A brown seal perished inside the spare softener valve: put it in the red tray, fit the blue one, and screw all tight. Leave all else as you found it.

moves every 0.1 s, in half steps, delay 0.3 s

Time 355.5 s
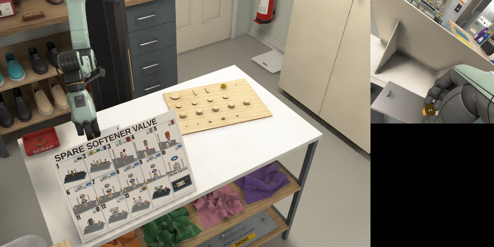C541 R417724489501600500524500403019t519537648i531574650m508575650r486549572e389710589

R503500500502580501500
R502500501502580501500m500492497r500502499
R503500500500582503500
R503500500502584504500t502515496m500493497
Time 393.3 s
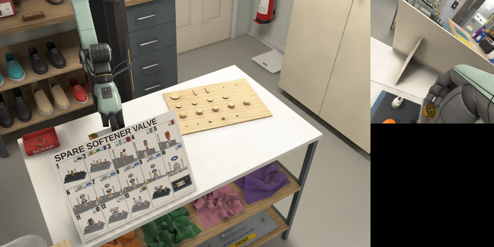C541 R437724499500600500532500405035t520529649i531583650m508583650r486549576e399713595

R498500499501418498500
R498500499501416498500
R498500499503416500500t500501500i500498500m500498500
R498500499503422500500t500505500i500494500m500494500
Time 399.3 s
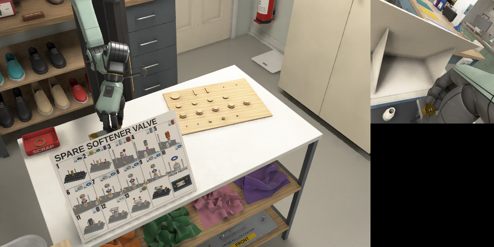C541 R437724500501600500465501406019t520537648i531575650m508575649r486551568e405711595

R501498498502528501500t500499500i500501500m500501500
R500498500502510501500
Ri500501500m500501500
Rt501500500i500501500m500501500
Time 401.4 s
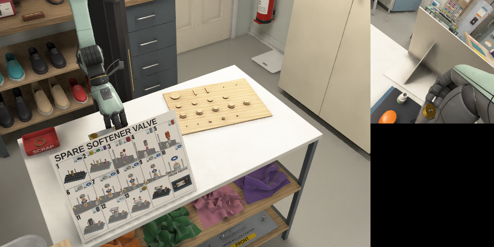C541 R437724499499600500554500416034t520529648i531583650m508583649r486548580e395712592

R498498499501416498500t500501500i499498500m500499500
R500498497501424498500t500505500i499495500m500495500
R498498499503438500500t500508500i500491500m500492500
R500498500503462500500t500510500i500495500m500490500
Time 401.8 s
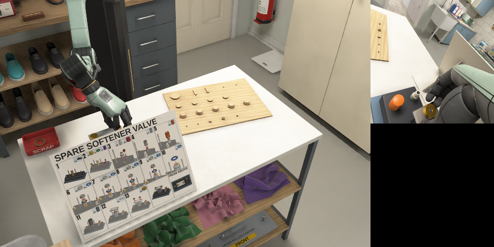C541 R436724499499600499593501464034t520529648i531583650m508583649r486548580e392704581

R502498501501492498500t500503500i500495500m500496500
R499500502500534500500i499498499m500500499
R499500502500568500500t500507497i499495498m500498498r500501497
R500500503500580500500t501512497i499493498m499495498r500500496
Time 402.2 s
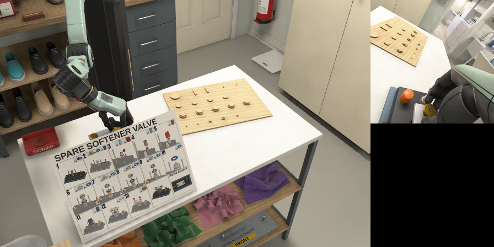C541 R436724499500600500600500510022t520535649i531577650m508576650r486548580e392694571

R502500501500584500500t501514496i499493498m499493498
R500500500500584500500t503515496i499493498m499493497r500500497
R500500500499582502500i499493498r500500497
R500500500499582502500t503515496i499491498m500492498r500500497
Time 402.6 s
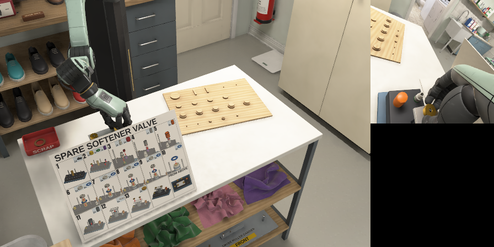C541 R436724499500600500595500468020t519537648i531575649m508576649r486549577e391703580

R502500501499582502500t502515496m500493498r500501497
R502500501499580502500r500501497
R502500501499580502500
R500500500499580502500r500501497
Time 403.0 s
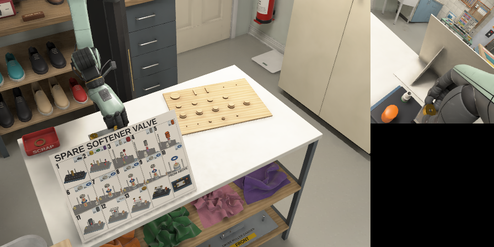C541 R436724499500600501557501418019t520537648i531575650m508575649r486548573e395711591

R500500500500582503500
R501500498500582503500
R501500498500582503500r500502498
R502500501502584501500
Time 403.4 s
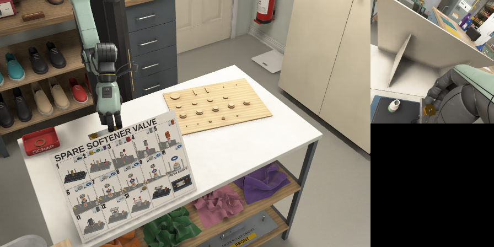C541 R437724499501600500498500400018t520537648i531574650m508575649r486550570e402712596

R502500501502574501500t501511497i499495498m500496498r500501499
R500500500502546501500t500502500i500499500m500499500r500499501
R500500500502508501500t500499500i500501500m500501500
R500500500502460501500r500499501
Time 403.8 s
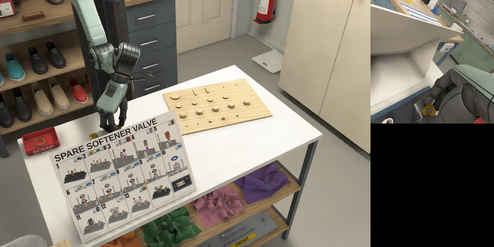C541 R437724499501600499438500421018t520537648i531574650m508575649r486552567e412706592

R499502502502426501500t501499500i500501500m500501500
R499500502500416500500i500501500m500501500
R500500500498416499500t500497500i500503500m500504500
R500500500500418497500t500494500i499507500m500506500r500499504
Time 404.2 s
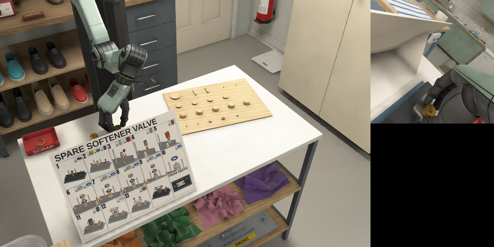C541 R437724499500600500433500426022t519535649i532576650m508576650r486551568e413705590

R499500502501420498500t500495500r500499506
R497500500500420500500r500499507
R498500499500420497500i500501500r500499507
R498500499500420497500r500499505
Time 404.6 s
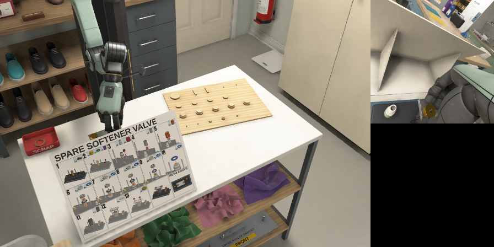C541 R437724499500600500491500400028t520532649i531579650m508579650r486550569e403712596

R498500499501418498500
R498500499501418498500r500500502
R498500499502418497500
R498500499502416497500
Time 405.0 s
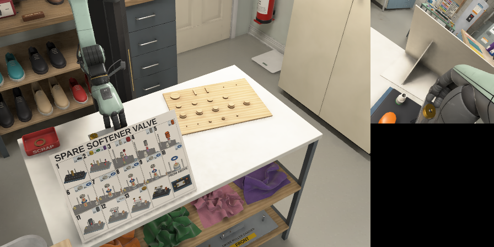C541 R437724499499600500550500413035t520529649i531583650m508582650r486549578e396712593

R498498499501414498500t500501500i500497499m500499500
R500498500501420498500t500504500i500494499m500496500
R500498500501432498500t500508500i500493500m500492500
R500498500501454498500t500510500i500496500m500490500
